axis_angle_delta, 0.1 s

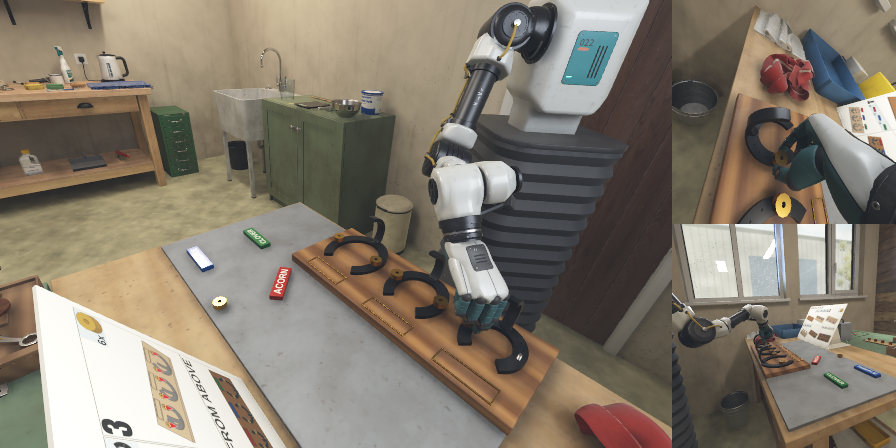R 527 -304 53, 0 0 -100, 93 36 0, 10, tips 13 28 124, 16 62 126, 6 45 69, -10 42 62, -22 41 56. Base. Camera 928 -525 447, -87 -3 -50, -7 100 5

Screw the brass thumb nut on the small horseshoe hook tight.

position: 0.0 0.0 0.0; rotation: -0.58 0.50 -0.65 0.1; gripper: 0.0; thumb: 0.1 0.0 -0.1; index: 0.0 0.0 -0.1; middle: 0.0 0.0 0.0; ring: 0.0 0.0 0.0; little: 0.1 0.0 -0.1
base: 0.0 0.0 0.0
